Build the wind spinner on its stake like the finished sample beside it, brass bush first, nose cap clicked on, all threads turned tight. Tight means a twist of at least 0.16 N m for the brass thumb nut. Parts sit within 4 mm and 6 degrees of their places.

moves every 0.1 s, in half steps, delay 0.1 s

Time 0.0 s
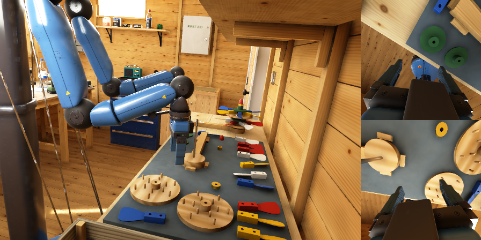C516 R503584435500600500518500402094e427551428 L498584550500600500518500402094e421546538

hold
R502494496500502496500 L498494506502498496500
R507488488499504490500 L495488518503496490500
R513478479501508482500 L490478533507492484500
R518468471500512474460 L487470547509488477460
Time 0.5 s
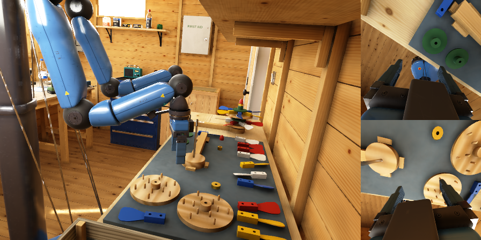C516 R504583433505600500515499401094e426551428 L497583552505600502520501402094e419547538

R524462462500514470460 L484462557510486473460
R525458458500514468460 L482458561512486469460
R527456456500514466471 L482456565512486467500
R527454456500516464500 L482454565512484467500
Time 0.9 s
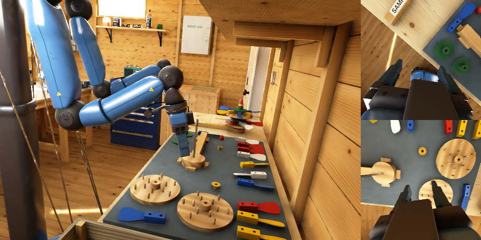C516 R509574424528596499505497400054e421552427 L494574565526596511531503405094e409550539

R527454456500516466500 L482454565514484467500
R525452456498514466500 L482454567514484467500
R525452456498514466500 L482452565512486469460
R523454458500514466500 L482454561512486471460
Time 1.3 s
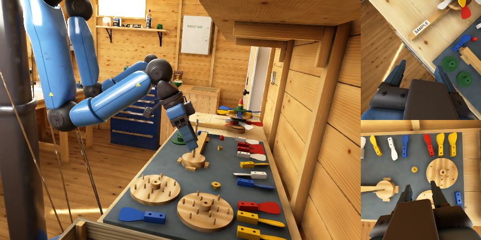C516 R515564415552585494492497400043e416552426 L490564580547585524543502410070e399552538

R518460465500512472500 L483462551510488475473
R514468471501510478500 L487470541507490480500
R509480483499506486500 L492480525505494488500
R504494494 L497492508
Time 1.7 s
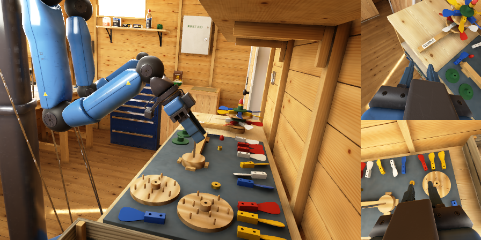C516 R519556407567574489484500401036e412553426 L486556590558574534550500413035e393553536

hold
hold
L502502498
L511504487500504500500
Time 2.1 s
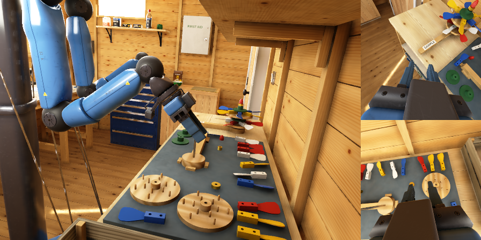C516 R519555407567573488483500401036e412553426 L486555591559573534550500414035e392553536

L522508473500508500500
L537516454500510500500
L550520439498514502496
L558524430498518502500
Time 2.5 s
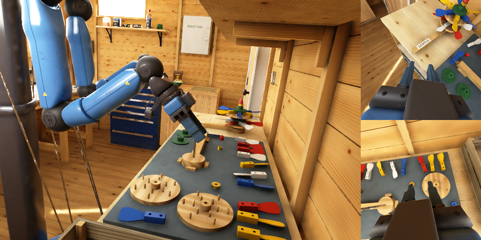C516 R519555407567573488483500401036e412553426 L492558583560574531545500411035e392553536

L561526424500520502500
L561526422500520502500
L561526422498520502500
L561526422498520502500
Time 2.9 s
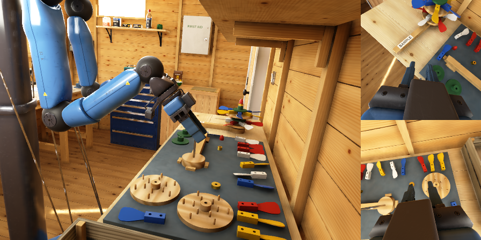C516 R519555407567573488483500401036e412553426 L506564566563575522531501405031e397552536

L561526422498520502500
L561524422498520502500
L561526422500520502500
L561526420500520502500
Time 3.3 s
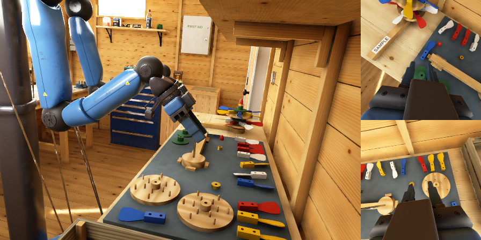C516 R519555407567573488483500401036e412553426 L520570549564576512517501401031e406551535

L559526422498520502500
L559526422498520502500
L559526422498520500500
L559526422498520500500
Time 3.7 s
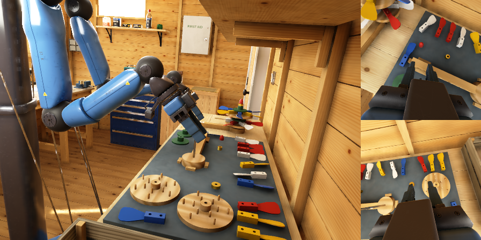C516 R519555407567573488483500401036e412553426 L533576531563577502502501400031e416548532

L559526422500520502500
L559528424500520502500
L559528424498520502500
L552528431498518502500
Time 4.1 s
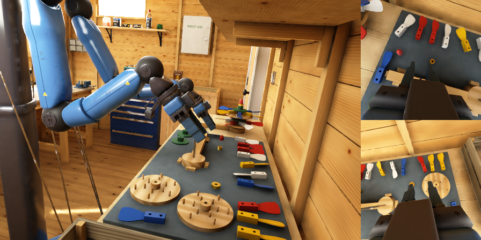C516 R519555407567573488483500401036e412553426 L547583514562578492487500401031e429542528

L543526443500514500500
L528528462500510500500
L513526483
L504514496500502500500
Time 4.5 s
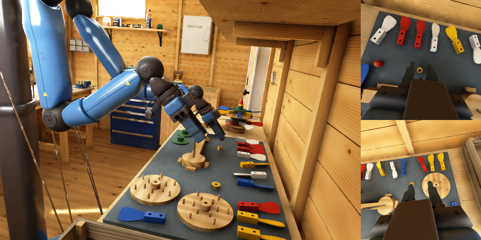C516 R519556407567573488483500401036e412553426 L555589503560579486478500403031e440535524

L500504500
hold
hold
L500512500
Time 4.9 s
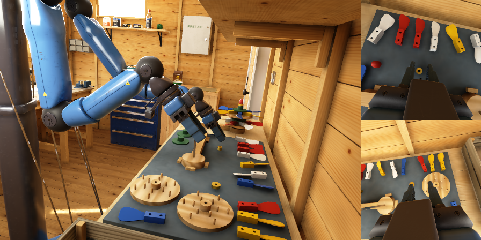C516 R519555407567573488483500401036e412553426 L555590503560579486477500403031e441534524

L500528500
L500536500
L500538500500500500468
L498532500
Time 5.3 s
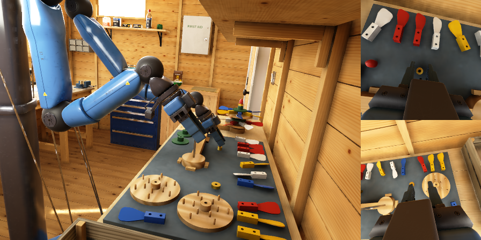C516 R519555407567573488483500401036e412553426 L555596503560579486477500403031e442533524

L498522500
hold
L500502500
hold
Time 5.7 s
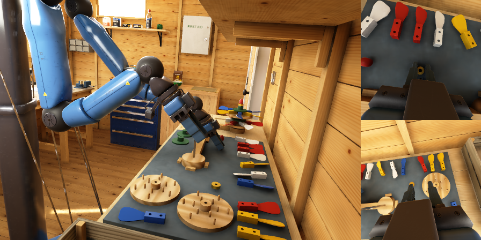C516 R519555407567573488483500401036e412553426 L555601503560579486477500403019e444532523

hold
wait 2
L500482500
L498462498
L494444492
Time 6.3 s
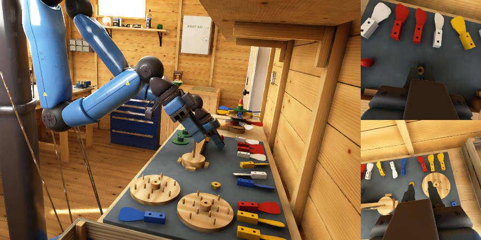C516 R519556407567573488483500401036e412553426 L555598503560579486477500403019e443532523

L487432483500502500500
L474426468500506500500
L463426452500510500500
L456430445500510500500
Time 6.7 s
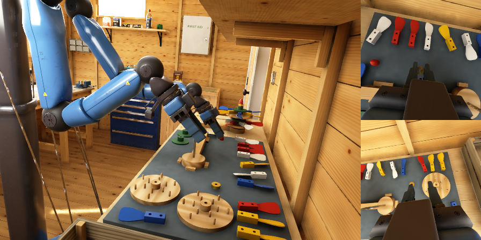C516 R519556407567573488483500401036e412553426 L551583497559579484474500403019e438536523

L454432443500510500500
L454434441500512500500
L454436439500512500500
L454438439500512500500
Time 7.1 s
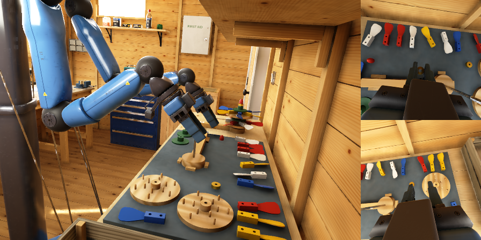C516 R519555407567573488483500401036e412553426 L541568485558579479466500406019e432540520

L452438439500512500500
L450440437498512500500
L452442437498510500500
L454452441500510502500
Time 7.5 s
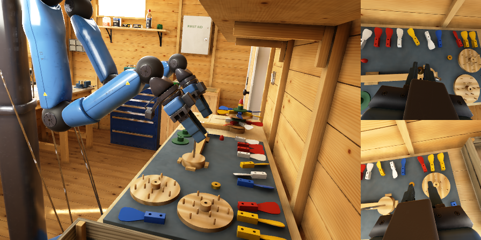C516 R519555407567573488483500401036e412553426 L530555471556578474458500409019e429541515

L461464448500510502500
L474490466500508500500
L487514483
L496516492
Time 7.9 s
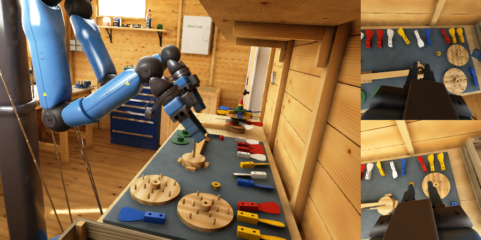C516 R519555407567573488483500401036e412553426 L522550462554579471453500412019e428540511

hold
hold
hold
L498512500
L498524500
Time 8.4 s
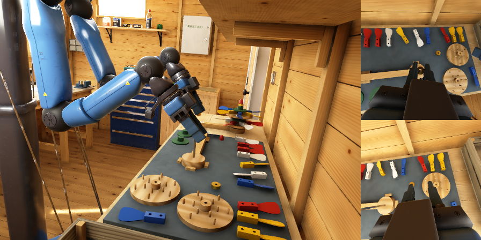C516 R519555407567573488483500401036e412553426 L522551461554579471453500412019e427541511

L500526500
L500522500
L500524500
L500528500
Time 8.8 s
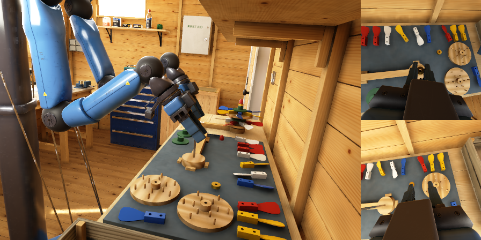C516 R519555407567573488483500401036e412553426 L522556461554579471453500412019e425542512

L500524500504500508500
L500516500509500515500
L502510500507500512500
L500508500500500502500
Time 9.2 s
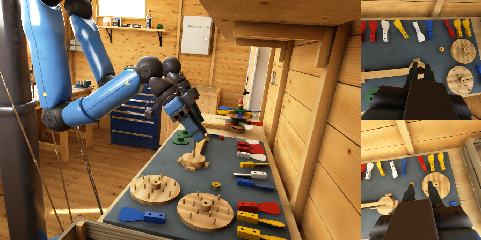C516 R519555407567573488483500401036e412553426 L522561461550583473453500412019e427541511

L498504500496500492500
L498500500491500485500
L496498500489500481500
L498498502491500481500
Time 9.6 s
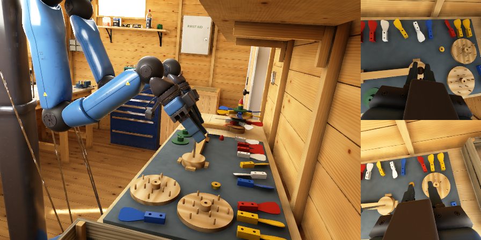C516 R519556407567573488483500401036e412553426 L522563461553580471453500412019e424542513

L500500500498500496500
L502502500505500512500
L502500500507500512500
hold
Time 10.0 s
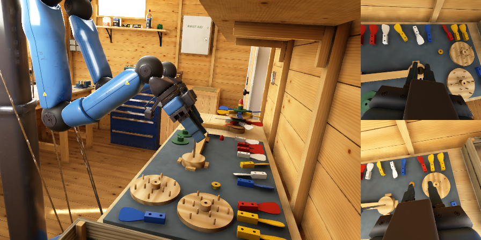C516 R519555407567573488483500401036e412553426 L522563461556577470453500412019e422544514

hold
hold
hold
hold
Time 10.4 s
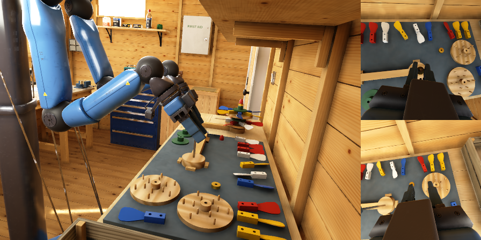C516 R519555407567573488483500401036e412553426 L522563461554579471453500412019e423543513

L500512500
L500526500
L500540500
L500550500
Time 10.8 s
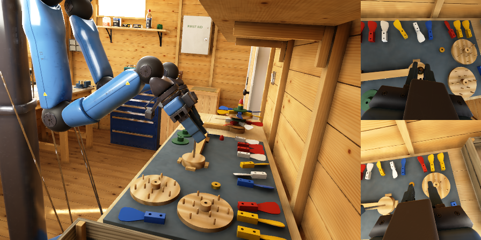C516 R519556407567573488483500401036e412553426 L522566461554579471453500412019e423543514

L500558500
L500562500
L500564500
L500562500
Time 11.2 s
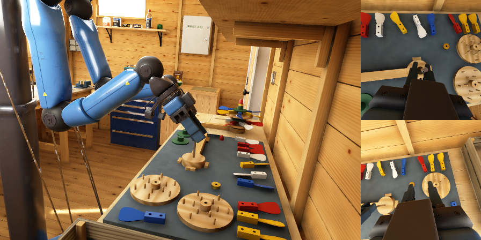C516 R519555407567573488483500401036e412553426 L522576461554579471453500412019e421545515

L500556500
L500548500
L498536500
L498524500500500500512
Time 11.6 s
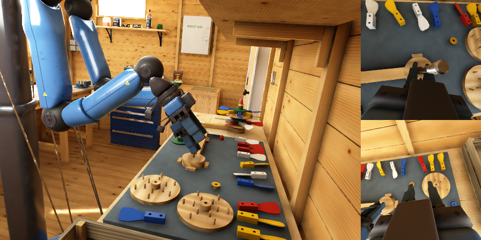C516 R519555407567573488483500401036e412553426 L522591461554579471453500412019e420545515

hold
L500502500
hold
hold
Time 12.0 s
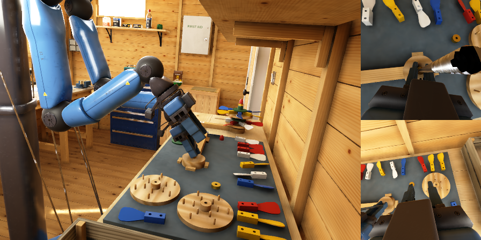C516 R519555407567573488483500401036e412553426 L522594461554579471453500412021e419545515

hold
hold
hold
L494482502
L487464509
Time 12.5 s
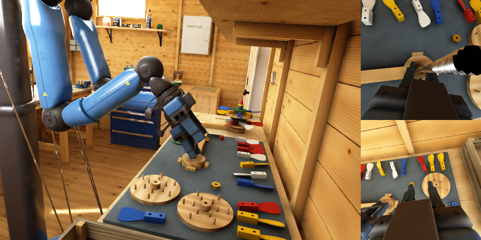C516 R519556407567573488483500401036e412553426 L522593461554579471453500412031e419545515

L465462520500500502500
L444468536500500506495
L433480556502498508500
L439490574502496508500
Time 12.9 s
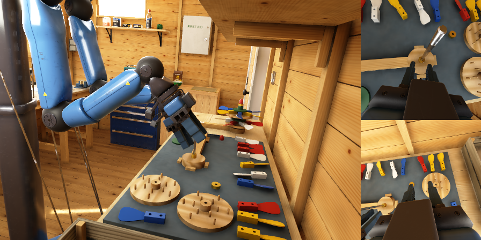C516 R519556407567573488483500401036e412553426 L513586467552580471453499412031e413548519

L472496590502494508500
L508498600504492508500
L530500602504490508500
L538500600502490506500
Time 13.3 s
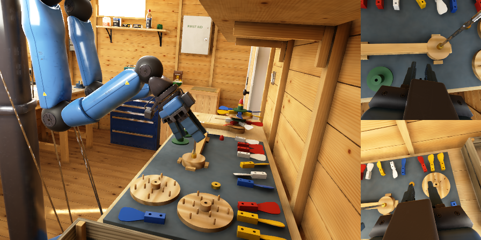C516 R519555407567573488483500401036e412553426 L509585487549584476457499409026e405551526

L538500600502490506500
L536500600504490506500
L536498600504490504500
L536500598502490504500
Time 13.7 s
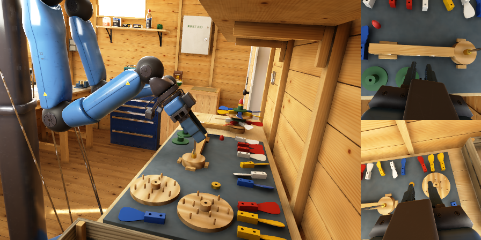C516 R519556407567573488483500401036e412553426 L517585509547586481464498407026e411550529

L538502600502490504500
L540502600504490504500
L540502598504490506500
L540504596502490506500
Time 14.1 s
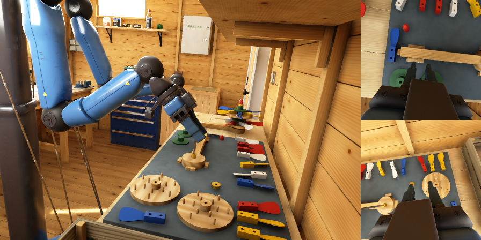C516 R519555407567573488483500401036e412553426 L526586531545588486471499404026e419547534

L536508588502492504500
L529512576502492502500
L519520551502494502500
L510524527
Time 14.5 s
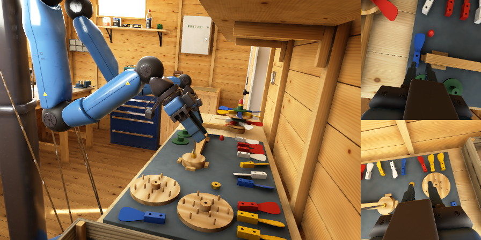C516 R519555407567573488483500401036e412553426 L533588549543590489477499403026e429542540

L505514510
hold
hold
hold
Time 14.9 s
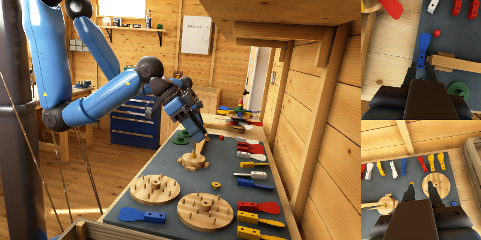C516 R519556407567573488483500401036e412553426 L534591552543590490478500403026e431541542

L500514498
L500530498
L500538498
L500538500500500500474
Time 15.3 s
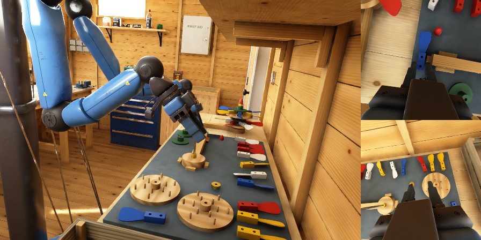C516 R519555407567573488483500401036e412553426 L534595551543590490478500403026e431541542

L498530500
L498520500
L500510500
L500506500
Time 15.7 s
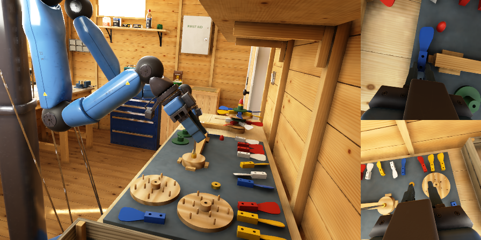C516 R519555407567573488483500401036e412553426 L534600551543590490478500403019e431541542

hold
hold
L500490500
L502472500
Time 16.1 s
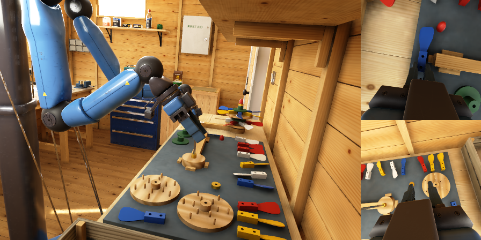C516 R519555407567573488483500401036e412553426 L534600551543590490478500403019e431541542

R500498500 L514452499
L528446496
L556464492
L574494491
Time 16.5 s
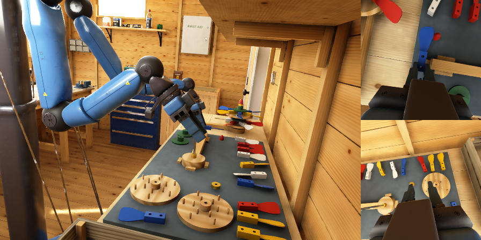C516 R519555407567573488483500401036e412553426 L539591551543590490478500402019e434539542

L560526494
L534546498
L512544499500498498500
L500528500500498498510
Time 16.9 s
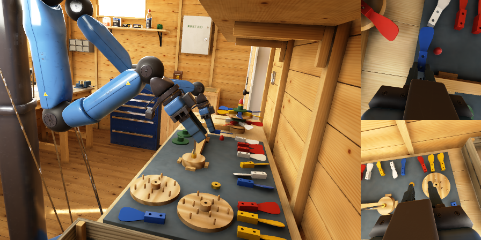C516 R520556407567573488483500401036e412553426 L550597550543590490478500402019e447529543

L498514500500500498507
hold
hold
hold
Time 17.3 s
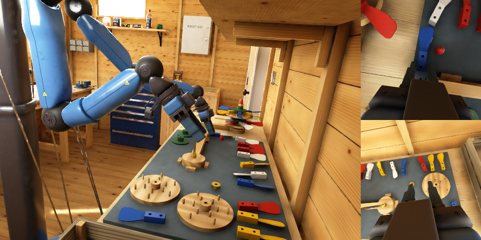C516 R519555407567573488483500401036e412553426 L550600550544589490478500402027e448528543

hold
hold
hold
hold
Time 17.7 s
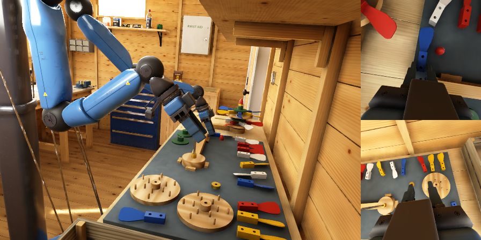C516 R519555407567573488483500401036e412553426 L550600550543590490478500402026e448528543

hold
hold
R505514490502504502500 L500482500
R508532475502508502500 L498464502
R514548461500510504500 L489448509500494498500
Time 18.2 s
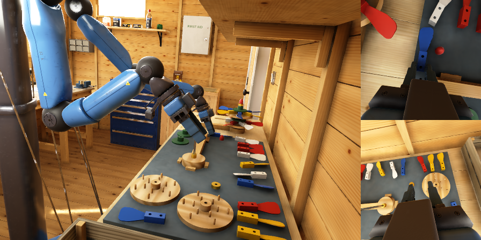C516 R520557406567574488482500402036e412553425 L550599550543590490478500402026e447529543

R517564449500512506500 L473440518500488496500
R521576445502514508500 L452442531498478494500
R519582447502514508500 L433450542496470492500
R515580457500512506500 L425454549497468490500
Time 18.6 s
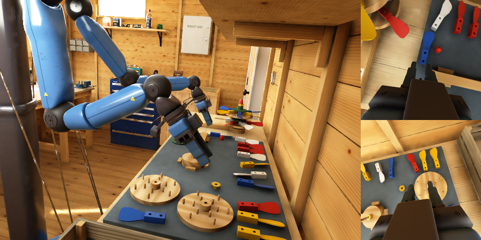C516 R524571396562577483474500404036e415553424 L544586554547588494488500401026e438536542

R510576469500510502500 L423456551497468488500
R505560482 L423458551497466488500
R501540492500502500500 L423460551497466490500
R500520498 L423460551495466490500
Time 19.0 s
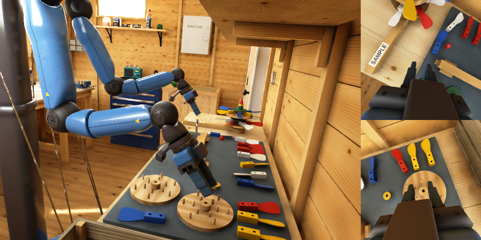C516 R526587389559579480467500406036e416552424 L528577564554584504512497401026e421546542

L421462551495466488500
L421462551497466488500
L421460551497466490500
L421460551497466490500
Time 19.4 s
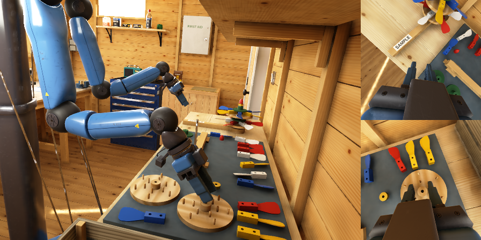C516 R526590389558579480467500406036e416552424 L510568575559579516536492407026e406551540

L421462551497468490500
L429464547497472490500
L438468540497474490500
L452478531500480494500
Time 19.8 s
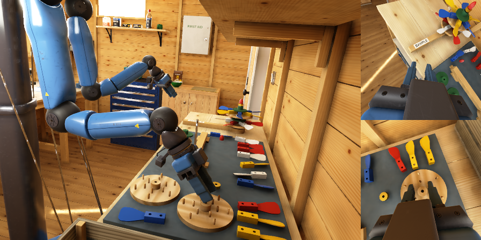C516 R526590389558579480467500406036e416552424 L494559586560575528556486418026e396552537

L467486522500486496500
L485492511
hold
hold
